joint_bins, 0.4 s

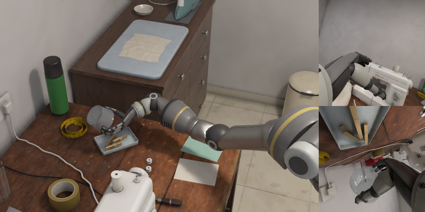R joints 47 48 55 47 88 -73 158, 592 -752 902, 88 -43 19, 46 74 -49, 81, tips 19 -10 103, 18 89 101, 2 85 104, -12 78 101, -26 93 82. L joints 54 29 -15 144 44 -58 71, 566 30 1091, 19 -92 -33, -91 -4 -41, 81, tips 13 10 103, 18 -89 104, 3 -89 105, -11 -90 102, -24 -88 86. Torso joints 143. Camera 980 517 1970, -35 -71 -61, -90 44 0

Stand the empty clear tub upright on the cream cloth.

126 126 133 111 131 126 108 220 128 128 128 128 128 128 128 128 128 128 128 128 128 128 128 127 129 129 128 129 128 128 255 128 128 128 128 128 128 128 128 128 128 128 128 128 128 128 128
